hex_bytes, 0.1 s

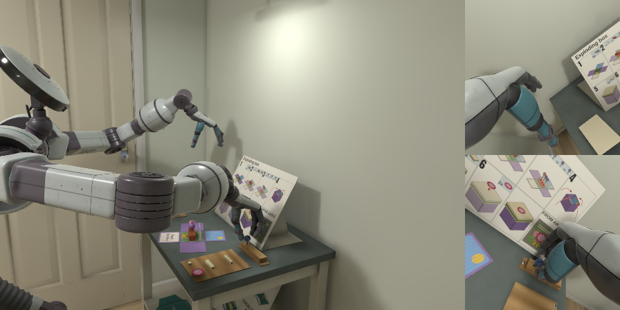R 68 534 1148, 8 99 -6, 88 -5 48, 33, tips 21 32 153, 34 85 155, 9 85 154. L -121 302 1681, 0 100 0, -93 0 -36, 119, tips 22 14 152, 30 -130 154, 6 -130 154. Base. Camera 1400, 0 21 98, 100 -2 0

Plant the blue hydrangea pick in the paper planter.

8117F6841800800800BAC800800800800800800800800800800800800800800800000800800800800800800800800800800800800
